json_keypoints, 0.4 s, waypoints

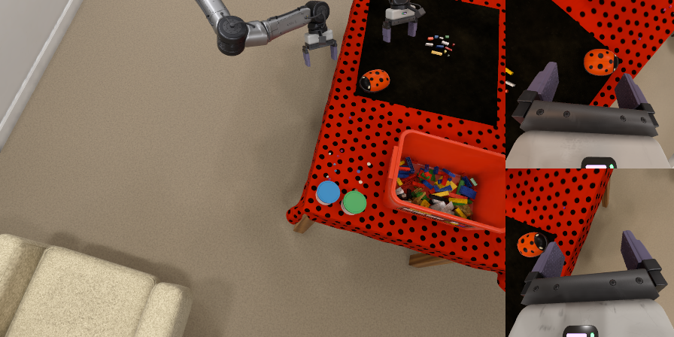R 548 84 957, 66 -9 -74, -19 -98 -6, 94. L 591 409 973, 64 -11 -76, -18 -98 -2, 94. Base. Camera 1178 -564 2187, -27 17 -95, 44 90 4
{"right": {"points": [468.2, 94.8, 1045.7, 559.0, 140.0, 959.9, 536.8, 28.4, 953.3]}, "left": {"points": [514.3, 421.7, 1063.7, 581.0, 352.8, 971.8, 601.9, 464.8, 973.6]}, "base": [0.0, 0.0, 0.000]}

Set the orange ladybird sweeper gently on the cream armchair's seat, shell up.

{"right": {"points": [509.6, 198.1, 1026.3, 604.0, 249.0, 947.9, 596.1, 135.3, 947.5]}, "left": {"points": [533.5, 513.1, 1026.2, 619.2, 449.0, 947.5, 627.9, 562.7, 946.8]}, "base": [-0.1, 0.0, 0.000]}
